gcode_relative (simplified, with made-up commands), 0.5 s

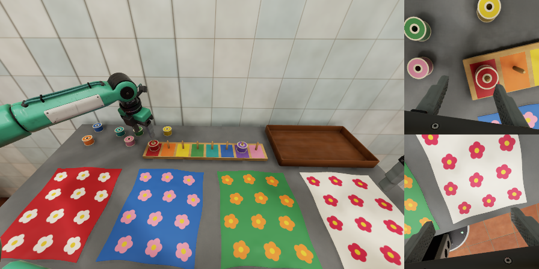R 426 -390 211, 0 0 -100, 0 -100 0, 110. L 615 351 102, 18 -2 -98, -23 -97 -2, 66. Base. Head 11 39. Camera 138 16 524, 76 15 -63, 20 -98 0

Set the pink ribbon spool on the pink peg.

T1 G91 G1 X0.0 Y0.3 Z0.1
T2 G91 G1 X3.3 Y75.3 Z-15.7 A-0.6 B-0.3 C9.0 S65.6
